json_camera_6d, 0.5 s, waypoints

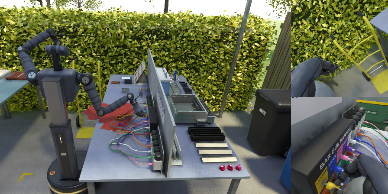R -11 174 1774, 51 72 47, 17 45 -88, 0, tips 17 36 124, 16 56 125, 7 46 63, -11 43 56, -22 42 51. L -913 -504 2014, -4 89 45, 6 45 -89, 96, tips 15 12 123, 21 -106 124, 4 -106 125, -13 -107 122, -28 -104 102. Base. Camera 1081, 4 -89 -45
{"right": {"position": [-0.011, 0.174, 1.774], "rotation": [0.841, -0.531, -0.107, 0.173, 0.451, -0.876], "gripper": 0.000, "thumb": [0.017, 0.036, 0.124], "index": [0.016, 0.056, 0.125], "middle": [0.007, 0.046, 0.063], "ring": [-0.011, 0.043, 0.056], "little": [-0.022, 0.042, 0.051]}, "left": {"position": [-0.913, -0.504, 2.014], "rotation": [0.998, 0.007, 0.069, 0.059, 0.451, -0.890], "gripper": 0.096, "thumb": [0.015, 0.012, 0.123], "index": [0.021, -0.106, 0.124], "middle": [0.004, -0.106, 0.125], "ring": [-0.013, -0.107, 0.122], "little": [-0.028, -0.104, 0.102]}, "base": [0.000, 0.000, 0.000]}

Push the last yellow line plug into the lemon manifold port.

{"right": {"position": [-0.005, 0.172, 1.776], "rotation": [0.839, -0.533, -0.107, 0.175, 0.451, -0.875], "gripper": 0.000, "thumb": [0.018, 0.063, 0.113], "index": [0.021, 0.029, 0.113], "middle": [0.007, 0.045, 0.064], "ring": [-0.011, 0.043, 0.056], "little": [-0.022, 0.042, 0.051]}, "left": {"position": [-0.912, -0.504, 2.014], "rotation": [0.998, 0.008, 0.070, 0.059, 0.451, -0.891], "gripper": 0.096, "thumb": [0.015, 0.012, 0.123], "index": [0.021, -0.106, 0.124], "middle": [0.004, -0.106, 0.125], "ring": [-0.013, -0.107, 0.122], "little": [-0.028, -0.104, 0.102]}, "base": [0.000, 0.000, 0.000]}
